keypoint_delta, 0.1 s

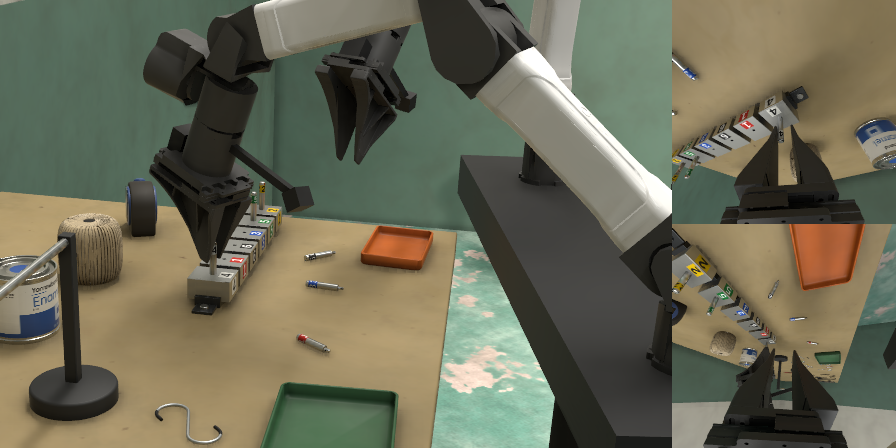R 32 318 1218, -36 77 -52, 83 0 -56, 24. L -124 398 1066, -29 94 18, -57 -2 -82, 18. Camera 461, 1 32 95, 100 -4 0

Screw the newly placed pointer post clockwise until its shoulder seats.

R500500500500500500500500500 L506499512507503470478499483
